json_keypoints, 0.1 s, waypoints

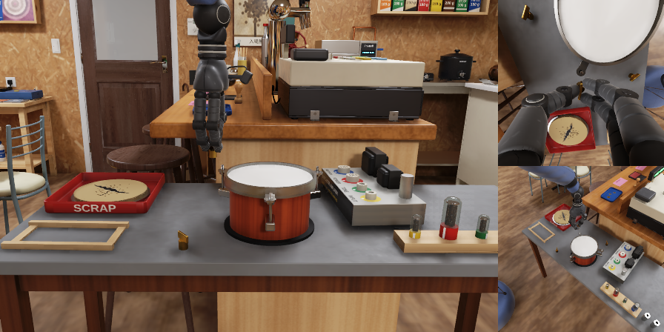R 455 -871 170, 0 0 -100, -72 70 0, 1, tips 0 -13 176, 15 11 178, -15 9 178. Base. Camera -358 -455 369, 82 -51 -27, -53 -85 1
{"arm": {"points": [454.7, -870.9, 290.1, 462.6, -877.8, 170.1, 447.6, -863.3, 170.1], "thumb": [0.0, -13.1, 175.9], "index": [15.2, 11.5, 177.6], "middle": [-15.2, 9.0, 177.9]}, "base": [0.0, 0.0, 0.000]}

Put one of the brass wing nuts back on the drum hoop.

{"arm": {"points": [454.8, -870.9, 285.3, 462.7, -878.3, 165.3, 447.8, -863.8, 165.2], "thumb": [0.0, -7.2, 173.7], "index": [15.2, 7.8, 176.6], "middle": [-15.2, 4.5, 175.8]}}
